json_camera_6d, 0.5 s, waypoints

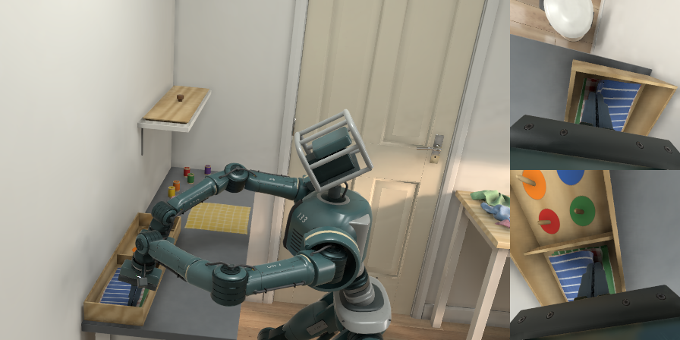R -349 319 1668, -30 88 36, 95 30 6, 2. L -358 386 1490, -30 88 35, -95 -30 -7, 2. Base. Camera 1752, 9 -93 -36
{"right": {"position": [-0.349, 0.319, 1.668], "rotation": [0.054, -0.362, 0.931, 0.951, 0.303, 0.063], "gripper": 0.002}, "left": {"position": [-0.358, 0.386, 1.490], "rotation": [-0.043, 0.358, -0.933, -0.951, -0.300, -0.071], "gripper": 0.002}, "base": [0.000, 0.000, 0.000]}

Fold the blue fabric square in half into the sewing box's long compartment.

{"right": {"position": [-0.348, 0.322, 1.670], "rotation": [0.054, -0.360, 0.931, 0.956, 0.287, 0.055], "gripper": 0.004}, "left": {"position": [-0.357, 0.388, 1.491], "rotation": [-0.043, 0.357, -0.933, -0.954, -0.292, -0.068], "gripper": 0.003}, "base": [0.000, 0.000, 0.000]}
